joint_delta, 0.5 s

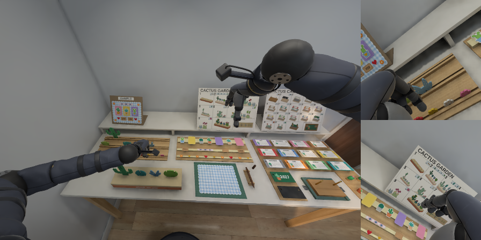R joints 100 46 -71 120 -107 98 -110, 487 -149 467, 0 0 -100, 100 0 0, 96, tips 15 -12 123, 21 106 124, 4 106 125, -13 107 122, -28 104 102. L joints 46 56 -74 119 18 -68 78, 502 221 142, 9 -1 -100, -99 -9 -9, 5, tips 15 -32 124, 16 -61 125, 7 -43 74, -10 -40 66, -22 -39 59. Torso joints 809. Base. Head 5 41. Camera 134 7 729, 75 6 -66, 8 -100 0

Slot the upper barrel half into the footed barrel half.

L534554523327653671335499t500500500i500499500m500500500r500500499l500500500 B500500500 E501501
